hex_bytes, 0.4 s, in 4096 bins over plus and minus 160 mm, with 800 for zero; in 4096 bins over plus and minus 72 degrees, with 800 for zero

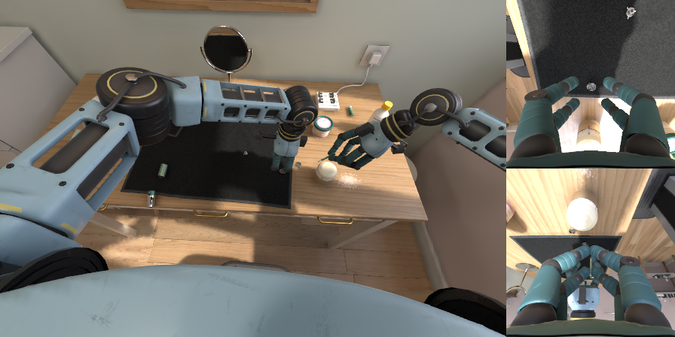R 228 466 301, -51 86 5, -10 0 -99, 0, tips 19 -7 131, 19 6 130, -19 8 131, -19 -8 131. L 82 539 334, -7 100 0, 10 0 99, 33, tips 19 25 131, 19 -24 131, -19 -25 131, -19 25 131. Base. Head 6 60. Camera 618, 0 87 49, 100 0 0

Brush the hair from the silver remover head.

7F8802802800800800FFF8008008008008008008008008008008008007F480585C800800800B40800800800800800800800800800800800800800800800800800
